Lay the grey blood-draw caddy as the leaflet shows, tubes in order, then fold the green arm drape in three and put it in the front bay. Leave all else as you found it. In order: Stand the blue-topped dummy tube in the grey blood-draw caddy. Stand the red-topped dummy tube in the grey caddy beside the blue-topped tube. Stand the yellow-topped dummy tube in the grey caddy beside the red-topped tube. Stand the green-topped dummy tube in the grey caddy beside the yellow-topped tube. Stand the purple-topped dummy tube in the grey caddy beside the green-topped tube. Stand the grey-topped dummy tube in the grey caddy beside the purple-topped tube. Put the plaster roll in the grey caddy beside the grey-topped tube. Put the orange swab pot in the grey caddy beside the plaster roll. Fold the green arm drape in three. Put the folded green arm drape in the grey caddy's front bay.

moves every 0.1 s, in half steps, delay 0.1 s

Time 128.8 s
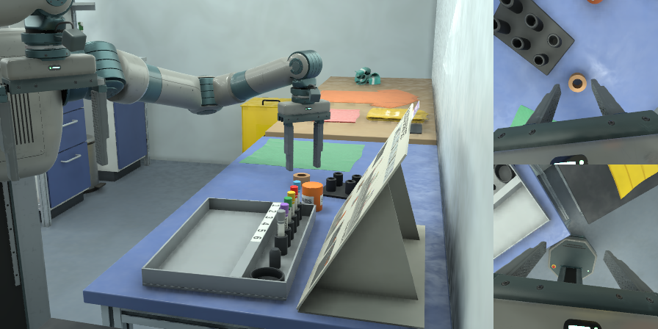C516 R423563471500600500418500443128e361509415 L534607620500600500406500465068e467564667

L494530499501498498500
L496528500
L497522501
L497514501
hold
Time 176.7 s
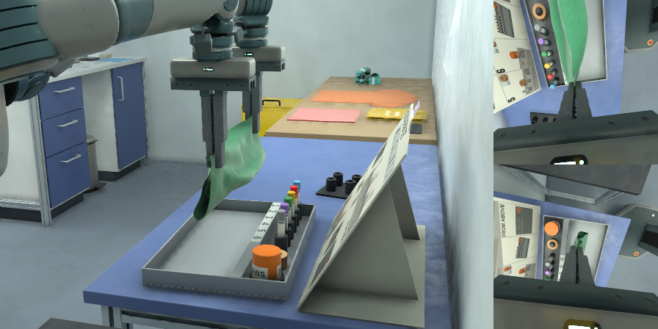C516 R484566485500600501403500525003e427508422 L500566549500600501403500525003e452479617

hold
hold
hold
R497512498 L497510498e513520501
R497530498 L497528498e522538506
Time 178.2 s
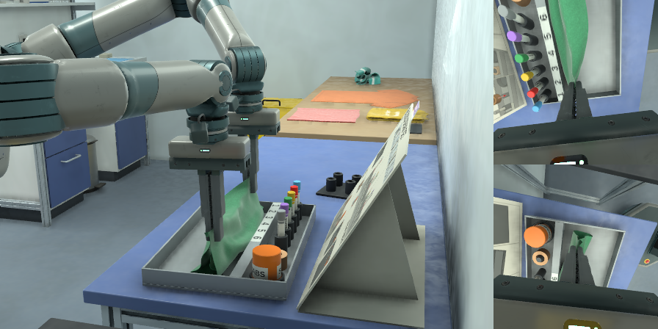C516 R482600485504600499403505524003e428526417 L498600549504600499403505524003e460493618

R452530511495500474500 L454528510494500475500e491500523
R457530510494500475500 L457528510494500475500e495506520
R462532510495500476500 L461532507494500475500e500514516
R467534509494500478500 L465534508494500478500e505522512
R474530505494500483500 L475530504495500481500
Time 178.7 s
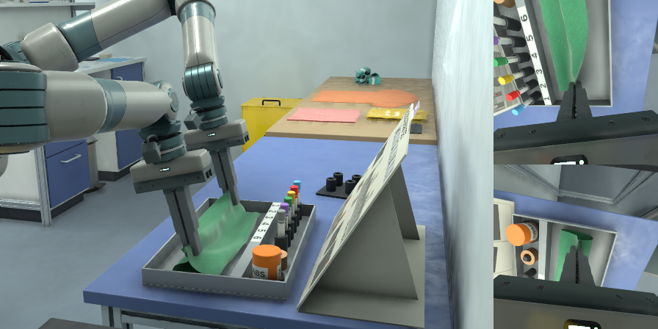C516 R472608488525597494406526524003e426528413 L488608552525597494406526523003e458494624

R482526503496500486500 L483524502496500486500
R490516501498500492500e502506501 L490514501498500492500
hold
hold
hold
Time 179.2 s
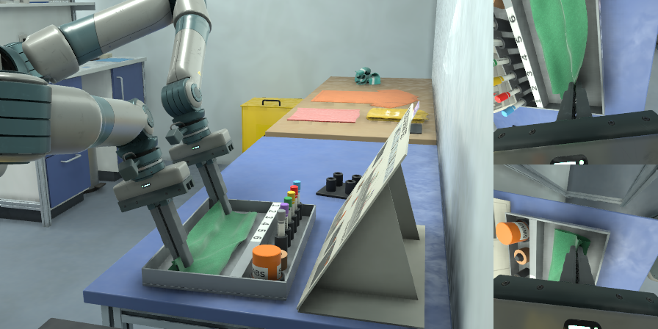C516 R469613488533594492409534523003e426530414 L485613552533594492409534523003e459497625

hold
R497494501500500500529 L497496498501500498529
R496492500 L496494500
R495490501 L494492499
R493492500 L493490500500500500500
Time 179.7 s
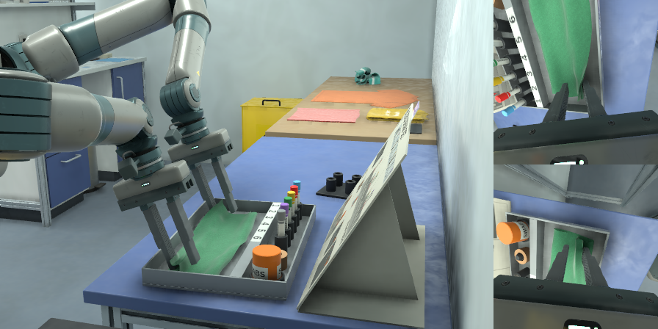C516 R469612489533594492409534523032e426529414 L485612552533594492409534523032e459497625

R490490501501500503500 L490488501501500503500
R486486501501500505500 L486484504500500507500
R483474502503500511500 L482474503503500511500
R482460503505500515500 L482460503504500516500
R493434500505500519500 L493434500507500520500
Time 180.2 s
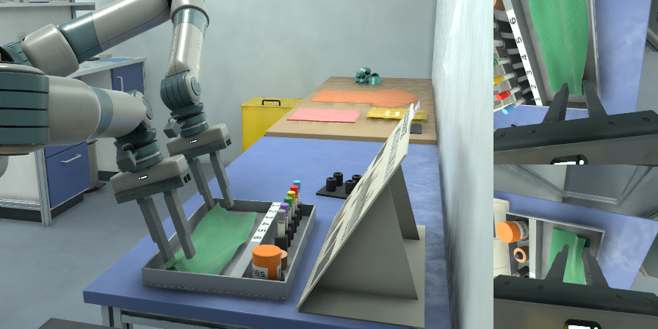C516 R466609489529595493407530523032e426528413 L482609553529595493407530523032e457494626

R502410497506500525500 L505408499507500523500e472446497
R512392495506500525500 L513390494506500525500e472452500
R515386495507500527500 L514386492505500526500e479464497
R514390496506500525500 L511390493505500526500e486470492
R512402495506500522500 L510402494505500524500e494480487
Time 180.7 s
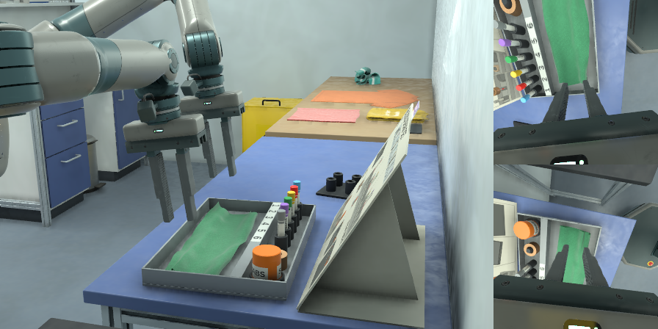C516 R468588488511599497404511524032e424517413 L484588553511599498404512524032e451483626

R508424498504500516500 L506424494505500519500
R504448498505500512500 L505448496505500512500
R501470498 L500470496
R499486497501500503500
L498496499500500500500
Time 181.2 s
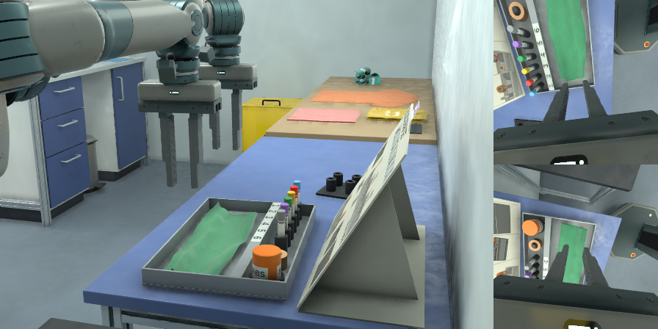C516 R470575488500600501403500524032e424511416 L486575552500600500403500524032e450479624

L497498501
hold
hold
L498498499
hold
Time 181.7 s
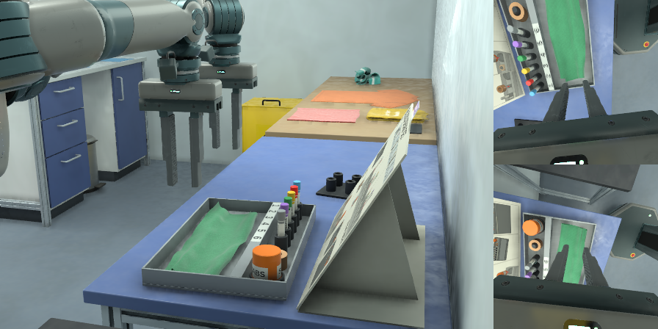C516 R470575488500600500403500524032e424511416 L486575552500600500403500525032e450479624

hold
hold
hold
hold
hold
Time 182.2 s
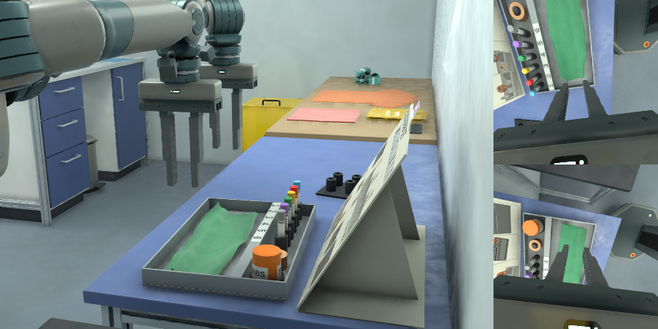C516 R470575488500600500403500524032e424511416 L486575552500600500403500525032e450479624

done
